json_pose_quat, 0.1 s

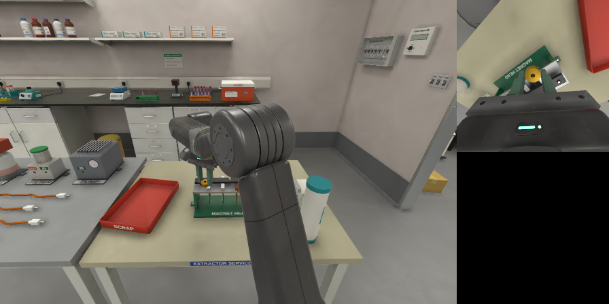R 321 518 188, 0 0 -100, -16 99 0, 33. Camera -99 61 625, 69 56 -46, 63 -77 0
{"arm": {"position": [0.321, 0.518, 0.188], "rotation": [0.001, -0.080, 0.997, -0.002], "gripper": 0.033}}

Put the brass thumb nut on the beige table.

{"arm": {"position": [0.294, 0.522, 0.181], "rotation": [-0.001, -0.001, 1.000, 0.000], "gripper": 0.000}}
